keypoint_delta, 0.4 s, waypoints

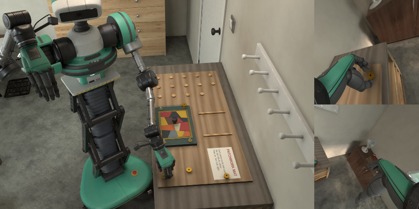R -374 629 822, 0 100 0, 54 0 -84, 96, tips 15 -12 123, 21 106 124, 4 106 125, -13 107 122, -28 104 102. L -14 1267 936, 0 100 0, -56 0 83, 34, tips 15 -22 125, 24 -71 126, 6 -72 125, -10 -40 66, -21 -39 60. Base. Camera 1319, -2 66 75, 100 4 0

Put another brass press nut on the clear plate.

R500500500 L503522499503499499498500506t500500500i500500500r500500499l500500500 B500500500
